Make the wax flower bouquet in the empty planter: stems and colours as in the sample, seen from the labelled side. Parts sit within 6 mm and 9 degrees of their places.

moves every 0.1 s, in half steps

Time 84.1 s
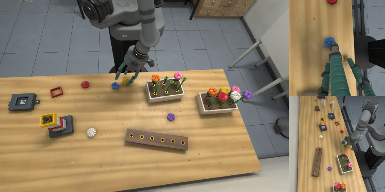C566 R486672353463592490433481572066e494549375

R498536498
R498524500
R498512500498500500478
R498506500
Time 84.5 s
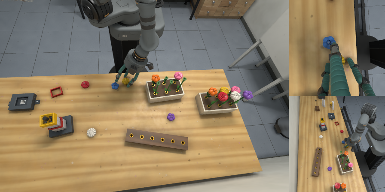C566 R485676353462592489433481572064e497553373

hold
hold
hold
hold
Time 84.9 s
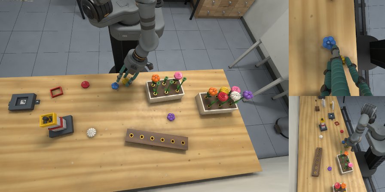C566 R485676353463592489433481572049e497553373

hold
hold
R500482500
R502458498
R506428498
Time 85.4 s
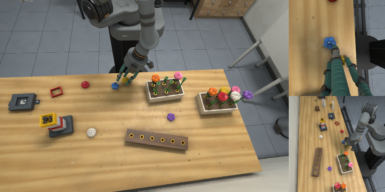C566 R486672352463592489433482572049e495550375

R512408497500500500500
R522402497502496500500
R534404495502492502500
R548410492500486502500
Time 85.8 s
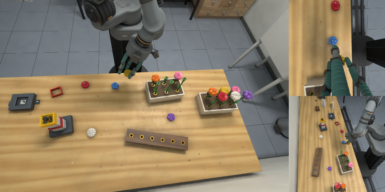C566 R490651352465593488430482569049e485539383

R560416487500482502500
R573424485500476502500
R585436484500472500500
R597458482500468500500
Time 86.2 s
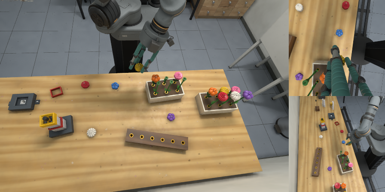C566 R505635349467593482419482556049e485536385

R605478479500466500500
R609500479498464502500
R605516479498464502500
R591526484498468500500
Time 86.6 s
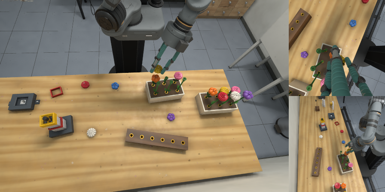C566 R528634345471592474408480534049e500539381

R573532487498474498500
R548534492498482498500
R522532495498490498500
R508522500
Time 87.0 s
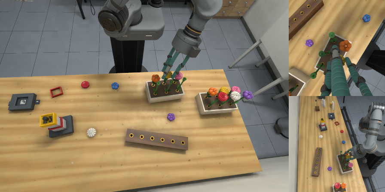C566 R539641342475592469404481521049e510542379

hold
hold
hold
R498504498
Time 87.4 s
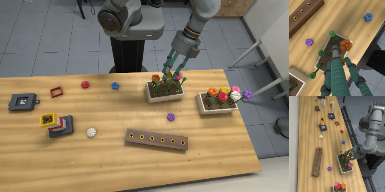C566 R539642343476592469404481520049e510543380

R498510500
R500512500
R502512500
R500514500
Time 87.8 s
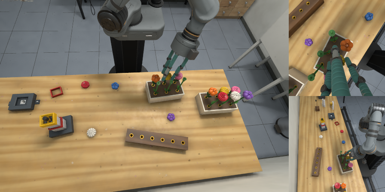C566 R539644342476592469404481520049e511543379

R500514500
R500510500
R500506500
hold
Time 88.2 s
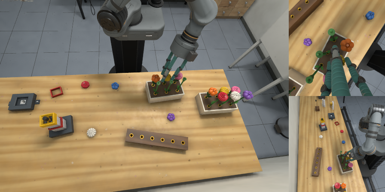C566 R539646342476592469404481520049e512544379

hold
hold
R500500500500500500512
hold
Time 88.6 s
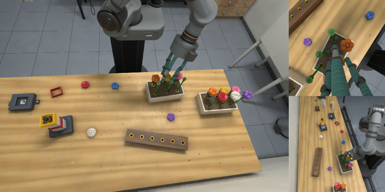C566 R539646342476592469404481520053e512544379

hold
hold
hold
hold
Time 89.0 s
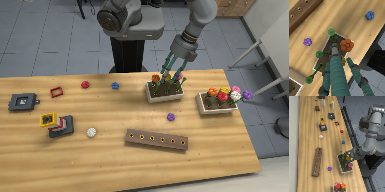C566 R539646342476592469404481520061e512544379

R496478506
R486454511502504500500
R448452512502512500500
R410464506502518498505
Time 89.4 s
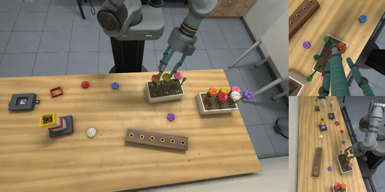C566 R532638344475592471405482525061e505541381

R388476503502524498500
R386486501502528498500
R388492501502530500500
R386494499502530500500
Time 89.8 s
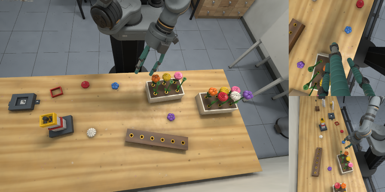C566 R507635345472593478412484544066e486536384

R384494499502530500500
R384492501502530500500
R388494501502530502500
R388500501502530502500
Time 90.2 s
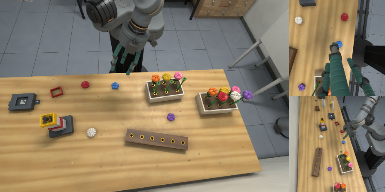C566 R482634345468594486424483562066e471534390

R386508501500530502500
R386514501500530504500
R388524501500530504500
R392532499500530504500
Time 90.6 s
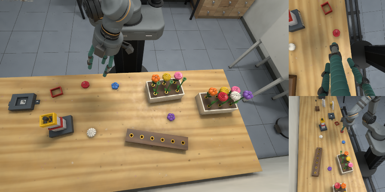C566 R457638346465594495440482578066e463534393

R396540501498528504500
R398550500498526504500e475518469
R408564500498524506500
R422574499498520504500
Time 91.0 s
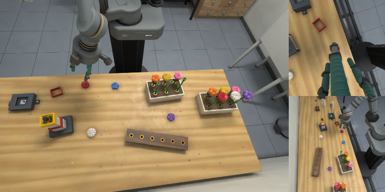C566 R436650346462593502457481588066e458538385

R450576498498514502500
R472572497498508502500
R488558499
R498542498
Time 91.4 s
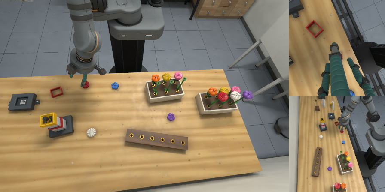C566 R430664346461592504462480591066e456545374

R502520500
R502506500
hold
hold
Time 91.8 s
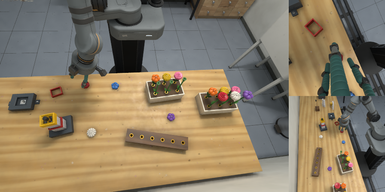C566 R430666346461592503462481590066e456547372

R498520498
R496540498
R494544500
R496536500
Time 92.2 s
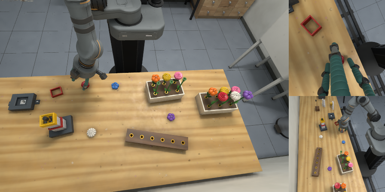C566 R429673346461592504462480590066e456551368

R498524500
R500514498498500500478
R498506500
R498502500
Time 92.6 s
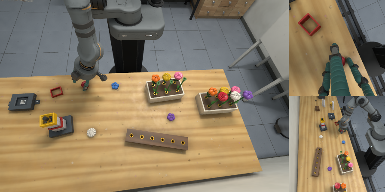C566 R429676346461592503462481591058e456554367

hold
hold
hold
hold
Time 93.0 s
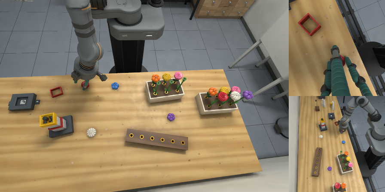C566 R429676346461592503462481591049e456554367

hold
R500482500
R502458500
R508430500500498500500
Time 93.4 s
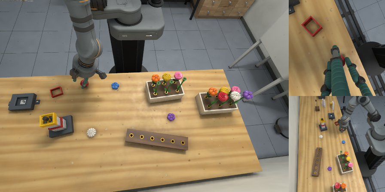C566 R429670346461592502462482591049e456551369

R516410497502496500500
R528406495504490498500
R540414490506482496500
R550424488508474494500
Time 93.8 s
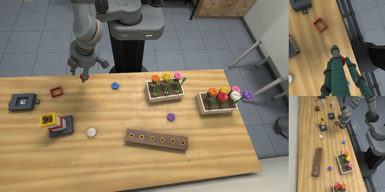C566 R436651344464593500452481586049e457539382

R559432485510466492500
R565440483510460490500
R569448481507454488500
R575454481507450488500
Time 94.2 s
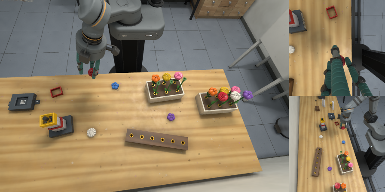C566 R450638341472596495426482565049e459535391

R579460481507448488500
R583464478505444488500
R583470478503442488500
R585478480502442490500
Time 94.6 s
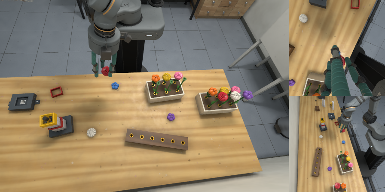C566 R468630336483598489405487528049e461534394

R589484480500440490500
R593490480498438490500
R593494482496438490500
R591498484494438492500
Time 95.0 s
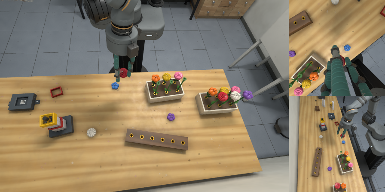C566 R488628332496598482402493483049e464534393

R593498484492438494500
R593498486490438494500
R593500486488438495500
R592498488484438497500
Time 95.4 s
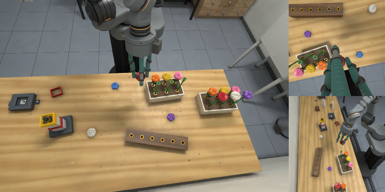C566 R509628329509596475420492440049e468534390

R592498488484440497500
R582498490484446499500
R570498493484454499500
R550498496488464499500
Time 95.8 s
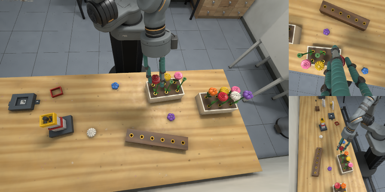C566 R526628327520593469449483416049e473534387

R536498496492476498500
R518500497494488498500
R506500500498496500500
hold
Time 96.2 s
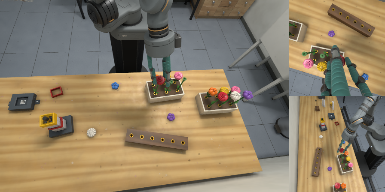C566 R529628326523592468456480413049e474534387

hold
hold
hold
R500504500
R500510500
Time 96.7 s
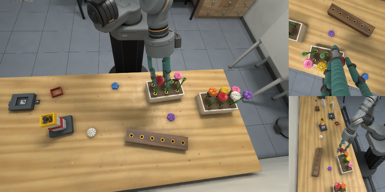C566 R529628326523592468455481413049e474534386

R500514498
R498514500
R500514502
R504512502
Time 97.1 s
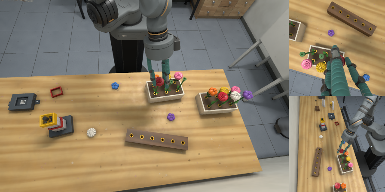C566 R529631326523592468455481413049e475535386

R506510502
R504508502
R502504502
hold
hold
